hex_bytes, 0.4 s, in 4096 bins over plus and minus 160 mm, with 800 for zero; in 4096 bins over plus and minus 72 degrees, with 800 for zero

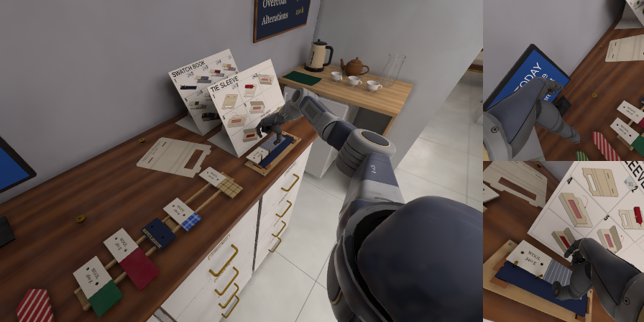R 111 531 695, 0 100 0, -77 1 64, 38, tips 15 10 118, 15 83 119, 6 44 73, -10 40 65, -21 40 59. L -477 230 214, 0 100 0, 52 0 -86, 96, tips 15 12 123, 21 -106 124, 4 -106 125, -13 -107 122, -28 -104 102. Base. Head -31 43. Camera 592, 0 69 73, 100 0 0

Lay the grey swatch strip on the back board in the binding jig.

80580797280080080091880080080080080080080080080080080D80B800800800800800800800800800000800800800800800800800800800800800800800800800800800800800800
